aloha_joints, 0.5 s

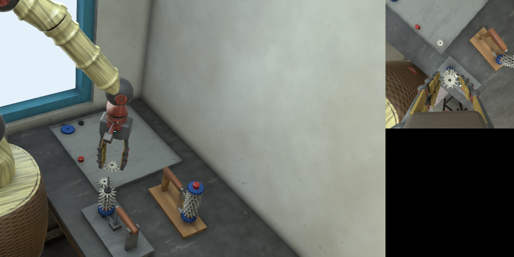R joints 21 -10 31 119 0 40 -68, 384 -131 243, -1 0 -100, 74 -67 -1, 53. Torso joints 290. Base. Camera -174 -1085 1295, 53 58 -62, 81 -56 17
[0.359, -0.167, 0.534, 2.086, 0.001, 0.694, -1.195, 0.40, 0.290, 0.000, 0.000, 0.000]

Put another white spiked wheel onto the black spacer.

[0.433, -0.169, 0.560, 2.110, 0.001, 0.647, -1.268, 0.34, 0.290, 0.000, 0.000, 0.000]
